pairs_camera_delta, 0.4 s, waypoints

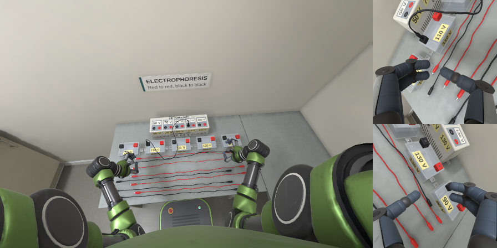R 247 150 882, -33 -16 93, 37 -93 -3, 53, tips 0 -36 134, 12 35 135, -12 34 134. L -307 219 847, 24 -17 96, 50 86 2, 17, tips 0 17 129, 12 -17 130, -12 -16 130. Base. Camera 1775, 0 -55 -84

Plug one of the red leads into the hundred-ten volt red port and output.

R: position x=+96 y=+63 z=+12 rotation rx=-14.0 ry=+13.3 rz=-22.3 grip=+1 thumb thumb_x=+0 thumb_y=+0 thumb_z=+0 index index_x=+0 index_y=+0 index_z=+0 middle middle_x=+0 middle_y=+0 middle_z=+0 | L: position x=-18 y=+50 z=+10 rotation rx=-14.8 ry=-11.7 rz=+20.5 grip=+1 thumb thumb_x=+0 thumb_y=-1 thumb_z=+0 index index_x=+0 index_y=+0 index_z=+0 middle middle_x=+0 middle_y=+1 middle_z=+0 | base forward=+0 left=+0 turn_left=+0.0
